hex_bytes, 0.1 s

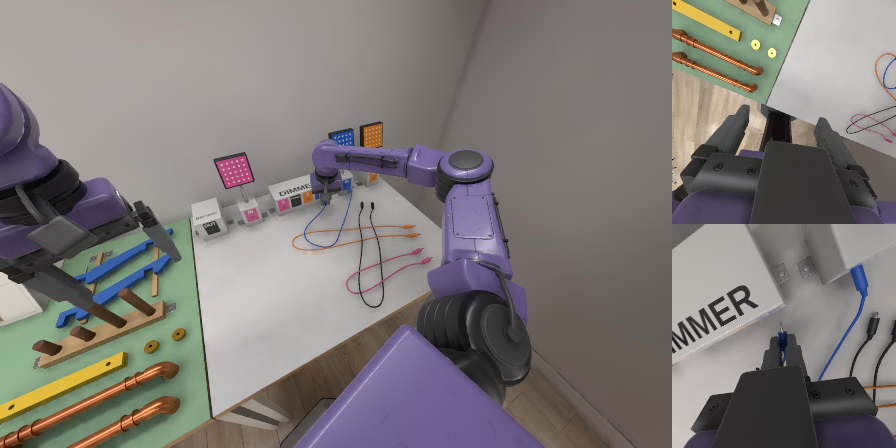R -39 508 616, -7 97 25, 98 2 20, 11. L -280 263 167, 0 100 0, 74 0 67, 94. Base. Head -42 46. Camera 1381, 0 71 70, 100 0 0

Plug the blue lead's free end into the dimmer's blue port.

81D801812824818746FFF800800800800800800000800800800800800
